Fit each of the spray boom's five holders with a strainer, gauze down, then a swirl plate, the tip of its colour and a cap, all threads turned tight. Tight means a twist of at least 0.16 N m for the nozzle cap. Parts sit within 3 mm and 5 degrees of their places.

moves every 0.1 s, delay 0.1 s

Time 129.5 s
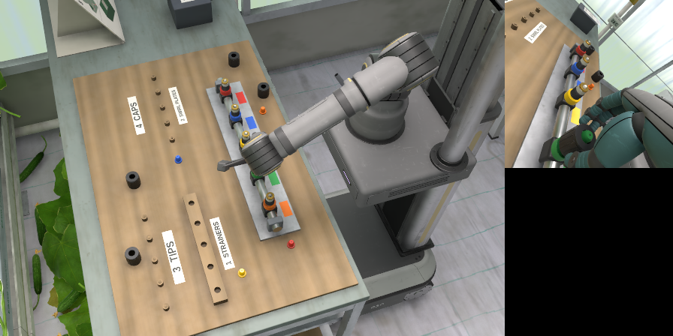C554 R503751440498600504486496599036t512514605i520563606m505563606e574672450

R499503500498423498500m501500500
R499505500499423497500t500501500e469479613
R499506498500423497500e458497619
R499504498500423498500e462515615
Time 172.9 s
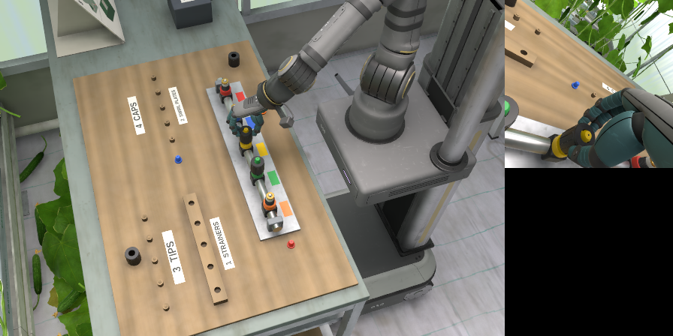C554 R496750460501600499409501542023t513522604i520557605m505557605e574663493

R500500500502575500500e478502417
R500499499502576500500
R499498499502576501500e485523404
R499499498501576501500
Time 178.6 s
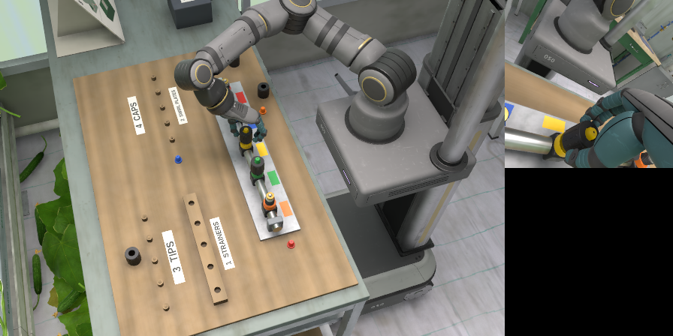C554 R496752460500600500598500480029t513519605i520560606m505560606e524709518

R500500500500524500500t500500499i500494500m500494500
R500500500500537500500m500494500
R500500500500552500500i501500500m500495500
R500499500500564500500t501503500i500498499m500499499
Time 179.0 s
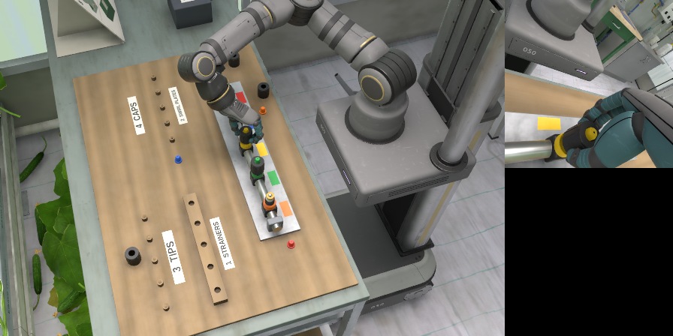C554 R496752460500600500584500446026t512518604i520557606m505555606e530706524

R500499501499572500500t501510499i500495499m500497498e556480536
R500499501499575500500t502515497i499492498m500494497
R500499500499576501500t502517496i499492498m500493497
R500499500499576500500t503516496i499491498m500491497
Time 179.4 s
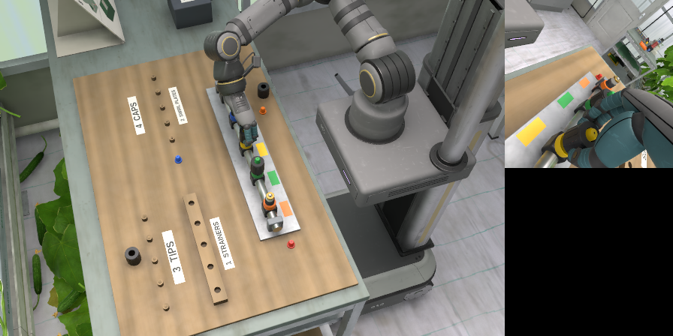C554 R496752460499600501506501400023t511520604i520556605m505556605e549697535

R500499500499576501500
R500498500499575501500t504516496
R500498500499570501500
R500499500499564501500e547444417
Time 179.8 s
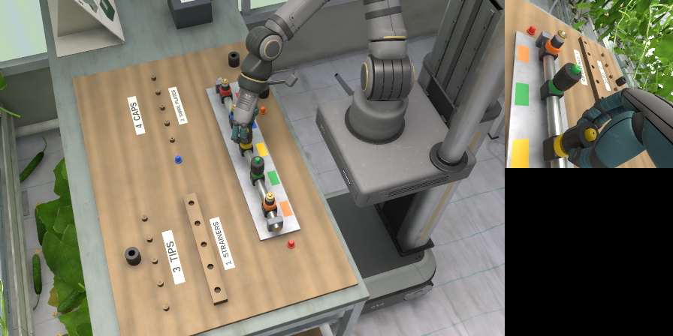C554 R496752460499600501436500423023t511520604i521556606m506556606e571675522

R501500499499557500500e534461421
R501501499499549500500e523476435
R501501499499543499500
R501501499500540500500
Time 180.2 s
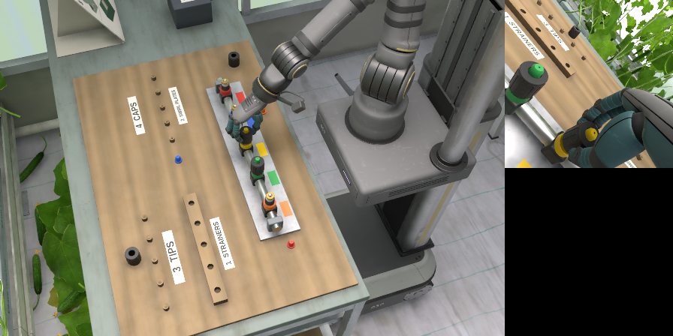C554 R496753460500600501402500479022t511521604i521556606m506556606e580665499

R501500499500545500500t505515496i498491497
R500500499500557501500e476497484
R500500499500567501500e467496469
R500500499501573501500
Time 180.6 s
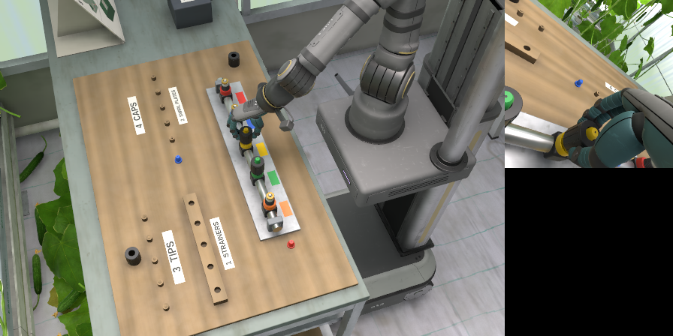C554 R496753461501600500405501532022t512521604i521556606m506556606e575663493

R500500499502575501500e475501425
R500499499502576501500
R500498498501576501500
R500498498500576501500
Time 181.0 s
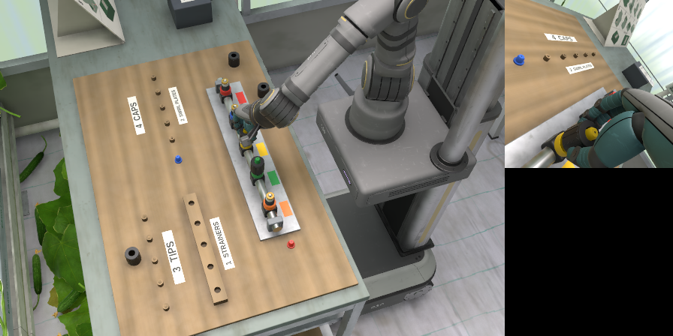C554 R496753461500600501464499593023t513520604i520556605m506555605e568665467

R499499498500575500500e470533434
R499500499500575500500
R499500499500569500500
R499499499500560500500
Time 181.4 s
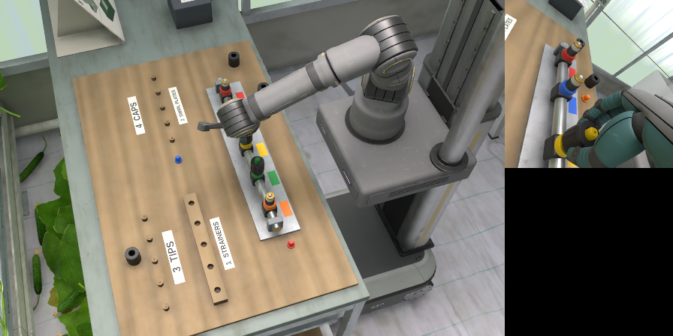C554 R496753460500600501547499589023t513520604i520556605m506555605e558676448

R499499499499543500500
R499499499499525499500
hold
R499499500
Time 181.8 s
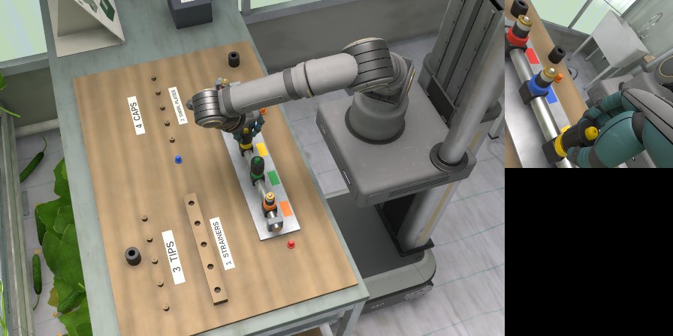C554 R496753460500600500576499564023t513520604i520556605m506555605e552681445

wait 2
R499499500500499500500t501508499i499495499m500496499
R499499500500498500500t500501500i500499500m500499500
R499499500500497500500t500499500i500501500m500501500
R499499500500494500500t500498500i500502500m500502500
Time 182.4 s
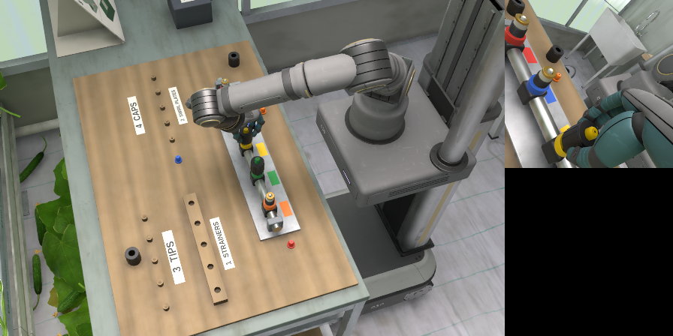C554 R496753460501600500576499565025t513519605i521557606m506556606e552681445

R499500500500485500500t500498500i500502500
R499500501500472500500t500497500i500502500m500502500
R499500501500453500500t500496500i500506499m500507499
R499499501500438500500t500498500i499504499m500507499e537473520
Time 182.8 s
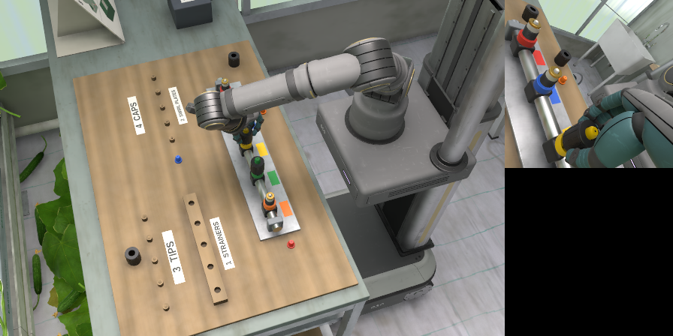C554 R496753460500600500562500579030t513517605i521560606m506559606e556679445

R500499501500428500500m500505499
R500499501500425500500m500501500e537463555
R499499501500425500500
R499500500500426500500
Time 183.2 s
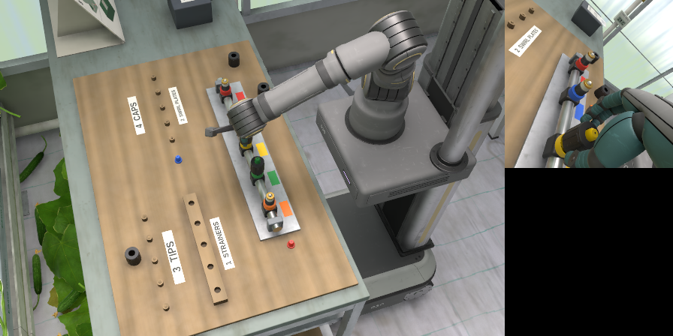C554 R496752461500600500475500597036t513515605i520563605m506564605e569667461

R499502499500426499500e495486618
R499503499500426499500
R498501499499425500500e496521618
R498498499499425501500
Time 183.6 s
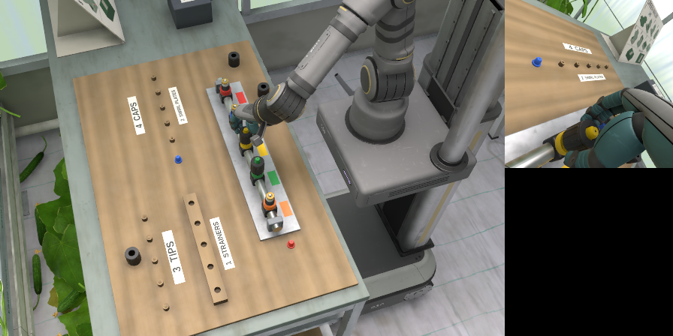C554 R496753460502600501416501554036t513515605i520563605m506564605e566665500

R499498499499426501500
R499498500500428501500
R499499501500430501500
R498499501500430501500
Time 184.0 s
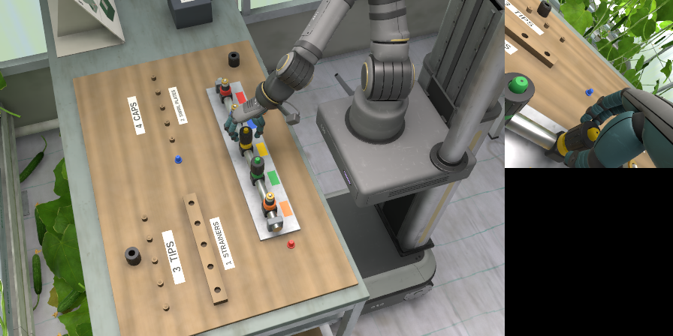C554 R496753460501600501404501472036t513515605i520563605m506564605e567682529

R498500500499429500500
R499500500500426500500
R500501499500424500500e447578513
R501501499500422500500
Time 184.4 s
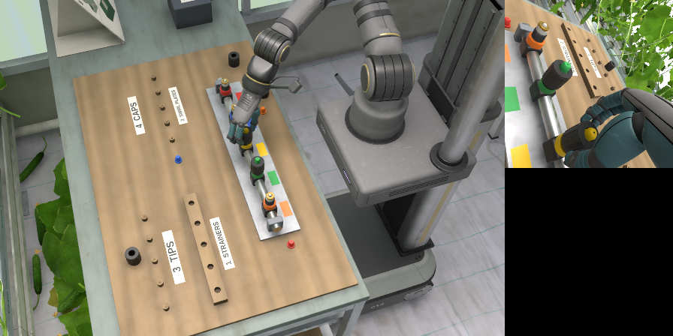C554 R496752460500600501454501411036t513515605i520563605m506564605e555710543

R501501499500422500500
R500500500500422500500e438527468
R500500500500422500500
R499500500500422500500
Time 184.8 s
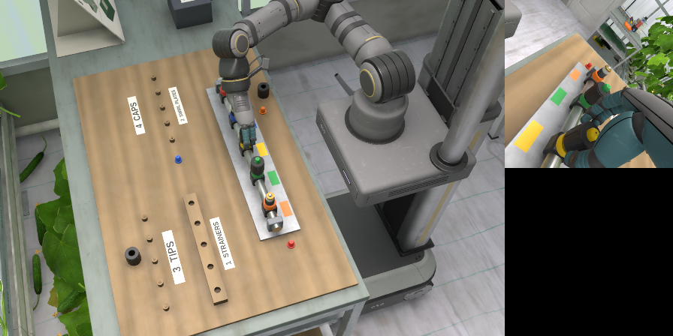C554 R496753460500600500541500409036t513515605i520563605m506564605e535722534

R500499500501427500500e458478454
R499498500501438500500e471465459
R499497500501455500500e484460468
R499498500501474500500
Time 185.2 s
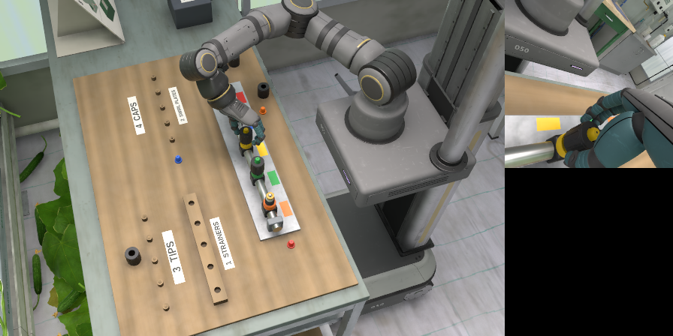C554 R496753460500600500594500467036t513515605i520563605m506564605e524714520

hold
hold
hold
hold
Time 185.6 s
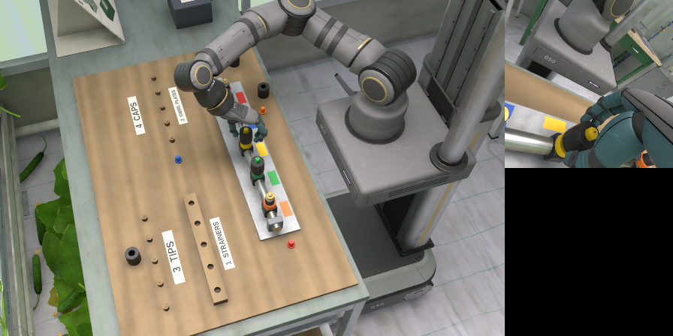C554 R496753460500600501598500482036t513515605i520563605m506564605e523711518

Rt500505500i500496500m500495500
R500500500500502500500e503493501
R500500500500506500500t500505500i500496500m500495500e507487503
R500500500500512500500t500505500i500496500m500495500
R500499500499524500500t500499500i500496500m500495500
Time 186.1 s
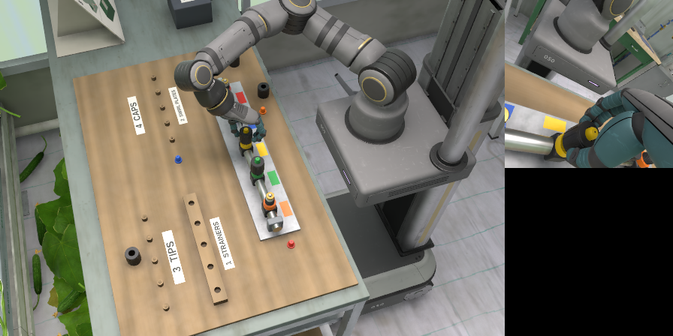C554 R496753460500600501598500478027t513519605i520559605m506559605e524708519

R500500500499537500500t500499500i500496500m500495500
R500500501499552500500t501504499i500501500m500499499
R499500501500564500500t501512498i500499500m499497499e544487536
R499499501500572500500t502517496i499497499m499495497
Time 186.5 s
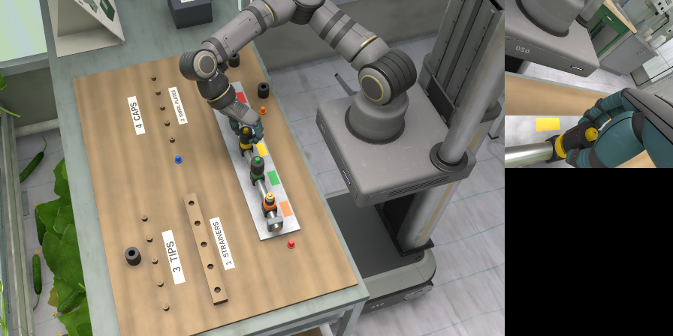C554 R496753460500600500579500439026t512518605i520557605m506556605e533705527

R500499500499575500500t502517495i499494498m499493497
R500499500499576500500t503516496i499493498m500491497
R500499499498576500500
R500498499499576500500
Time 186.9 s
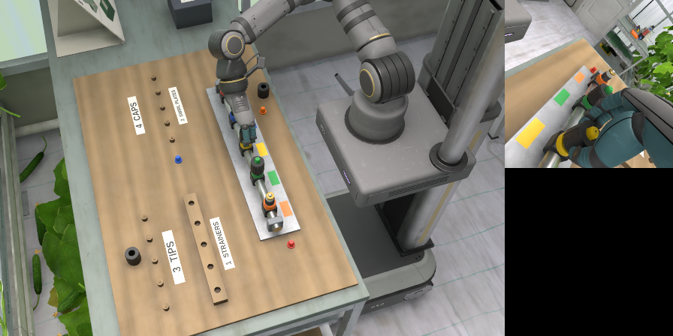C554 R496753460500600501506501400023t512521604i520557605m505557605e554694535

R500498500499575500500
R500498500499570500500
R500499500499564501500e547441417
R500500499499557500500e535458420
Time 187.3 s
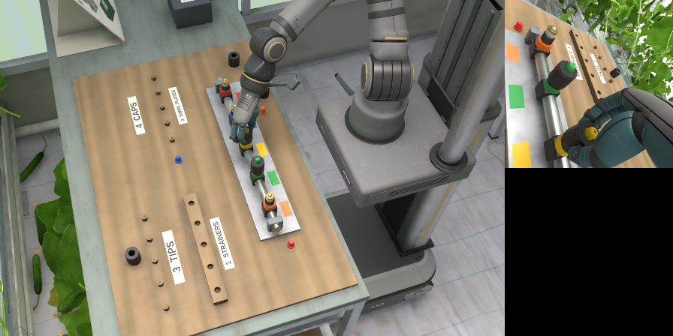C554 R496752460500600500429500430023t512521605i520557605m506557606e575671515

R500500499499549500500
R500501499498542499500
R500500499499539500500
R500500499499543500500
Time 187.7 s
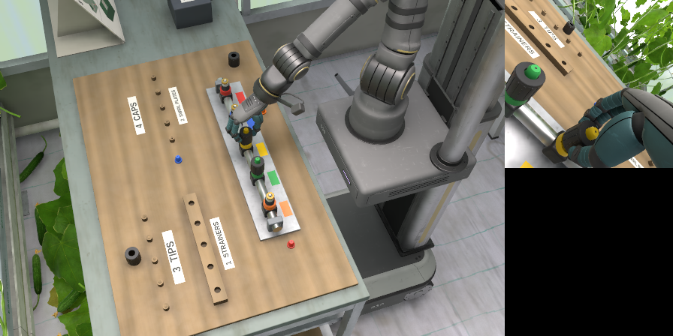C554 R496753460500600499402500478023t512521604i520557605m506557606e581664497

R499499500500555500500e478497489
R499499500500566501500e469496474
R499499500500573501500
R500500500501576501500
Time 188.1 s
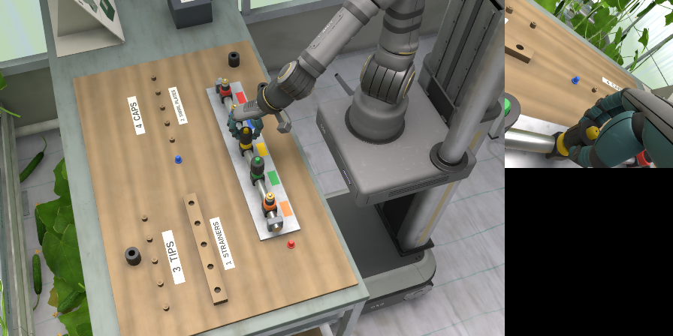C554 R496753460500600499408501540023t512522604i520557605m506557605e573663490

R500499500501576500500e482508412
R500498500501576500500
R499497500500576501500e483527413
R499498499500576501500
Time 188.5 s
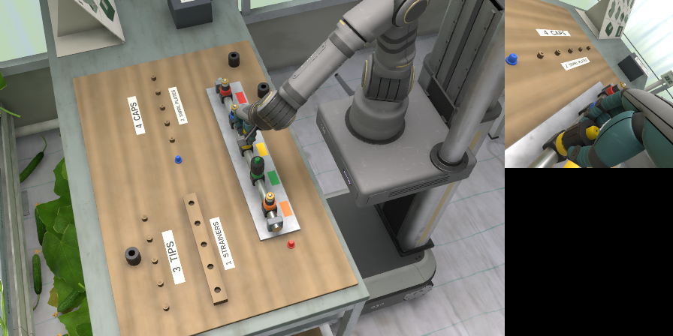C554 R496753461499600500471500596023t513521605i520557605m506556605e567667461

R499499500499576500500e463534450
R500499500499571499500
R500499500499561499500e467529475
R500499500499545499500
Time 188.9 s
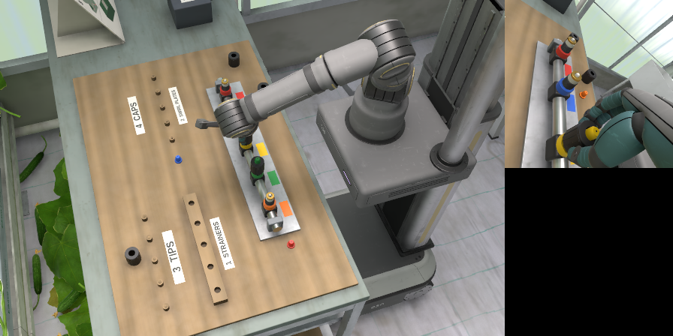C554 R496753460498600501553500585023t512520605i520556605m506556605e556678446

R500498500499526500500
R500498500499512500500
hold
hold
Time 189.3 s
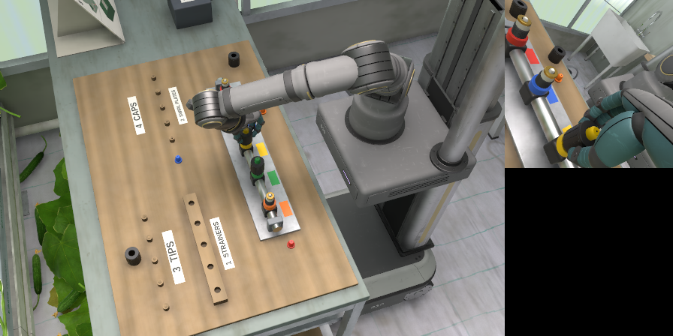C554 R496753460499600501577500564023t512520605i520556605m506556605e552681444

hold
R500500501500500500500
hold
hold
hold
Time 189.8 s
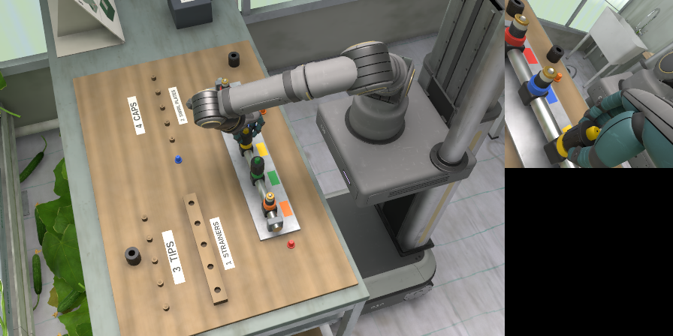C554 R496753460499600502577500564023t512520605i520556605m506555605e552682444

R500498500499499500500t502511497i500497499m500495498
R500498500498498500500t500503500i500499500m500499500
R500498500498496500500t500499500i500501500m500501500
R499498500499493499500t500499500i500502500m500502500
R499498500499484499500t500499500i500502500m500502500
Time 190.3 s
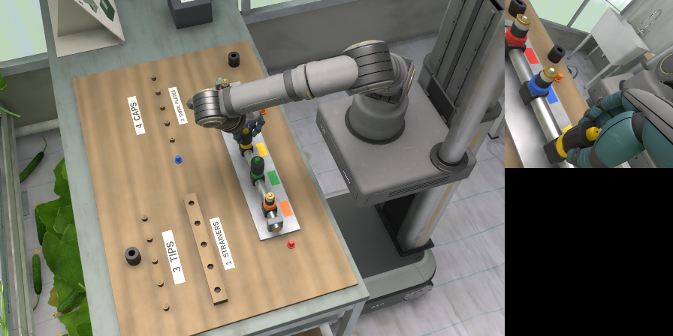C554 R496753460499600501574500567027t512518605i520558605m506557605e553681444

R499498500500472500500t500498500i500503500m500503500e516489504
R500498500500454500500t500496500i500505500m500506500
R500498500500438500500t501497500e537472522
R500499500500428500500
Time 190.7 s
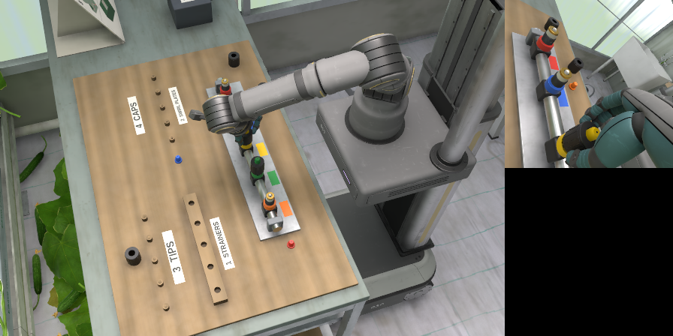C554 R496753460499600500529500596035t512515605i520563605m506563605e560676447

R499499501500424500500t501500500i500501501e537464555
R499499501500425500500
R499500501501426500500
R499502499501426499500e493486620
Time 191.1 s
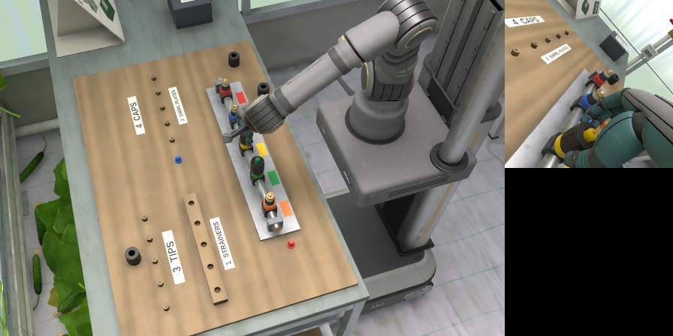C554 R496752461499600500455500589035t513515605i520563606m506563605e570664469

R499504498500426499500
R497501498500426500500e495521617
R498498499499425502500
R498497500499426502500e511543591
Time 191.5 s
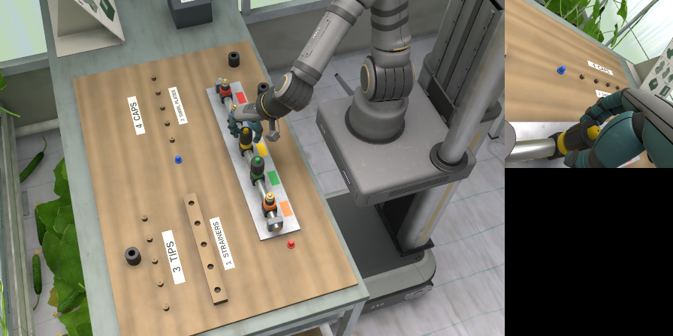C554 R496753460501600500401501513035t513515605i520563606m506563605e566668509

R499498500499428501500
R498498500500430501500
R499499500500430501500
R499500501500429501500
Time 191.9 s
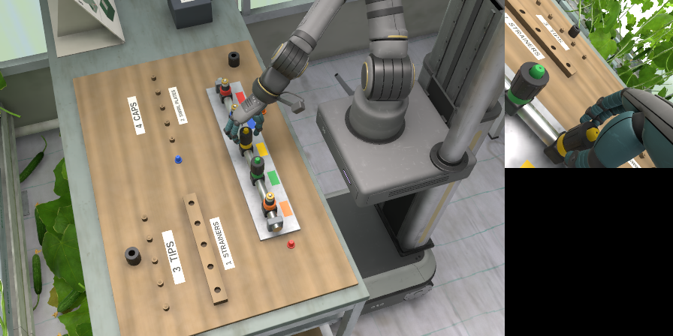C554 R496753460500600500416500446035t513515605i520563606m506563605e566688535

R499501500500426501500e457593536
R500501499500424501500
R500501499500422501500
R500501499500422500500e438541479
